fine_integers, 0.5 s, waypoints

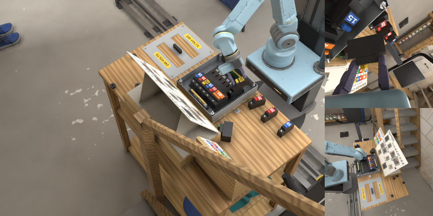R 422 99 176, -8 64 -76, -90 28 33, 43. Base. Camera 1255 812 1613, -27 -47 -84, -81 59 -6
42201,9935,17642,-14735,22542,8921,4309,0,0,0

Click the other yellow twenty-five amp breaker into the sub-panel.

40586,3888,13161,-17870,18001,6819,3340,-1,-24,0
